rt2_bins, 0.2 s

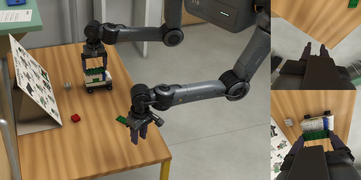R 283 -463 128, 0 0 -100, -89 46 0, 88. L 455 9 124, 0 0 -100, -100 2 0, 33. Base. Camera 1219 728 1183, -56 -55 -62, -72 70 3

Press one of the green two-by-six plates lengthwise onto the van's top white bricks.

0 128 128 128 128 128 128 50 128 128 128 128 128 128 164 128 128 128
